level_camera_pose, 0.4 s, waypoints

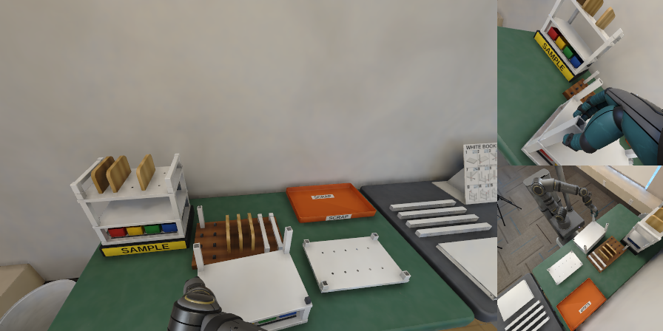R -113 499 219, -2 100 2, -26 -3 97, 27, tips 13 19 105, 18 59 105, 4 59 106. Base. Camera 1439, 0 52 86, 100 0 0
R472625305498600502474497597027t500500500i500500500m500500500 B500500500

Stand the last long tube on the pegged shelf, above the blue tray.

R472620306498600502474497597028t500499500m499501500
